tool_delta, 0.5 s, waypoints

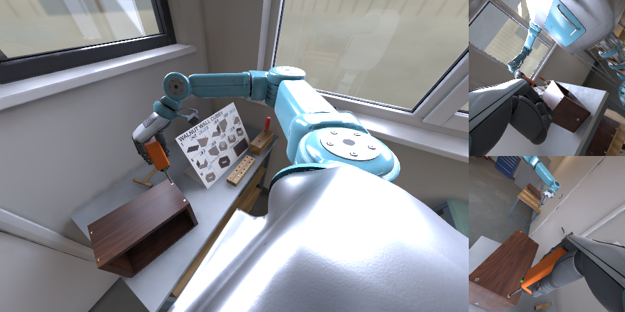R -246 349 339, -11 99 -7, -82 -13 -55, 38, tips 11 12 128, 23 65 129, 3 65 135. L -508 388 -47, 12 93 35, -75 32 -58, 0, tips 21 -44 81, 17 -48 124, 6 -43 74. Base. Head -57 46. Camera 1476, 0 71 70, 100 0 0

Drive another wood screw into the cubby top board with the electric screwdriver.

R504470466499499503485t501516500i498491499m500487496 L499500500t501499500i500500500m500500500 B500500500 E501500
